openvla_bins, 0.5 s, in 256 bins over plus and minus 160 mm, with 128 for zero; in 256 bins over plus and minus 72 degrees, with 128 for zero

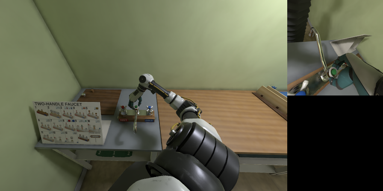R -57 82 721, 0 74 67, -85 35 -39, 31, tips 14 24 124, 23 69 125, 6 69 125, -10 43 56, -22 42 51. Base. Head -48 42. Camera 689, 0 -74 -67

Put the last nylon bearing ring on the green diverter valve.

129 129 128 128 128 128 42 128 128 128 129 127 128 128 128 128 128 128 128 128 128 128 128 128 128 128 128
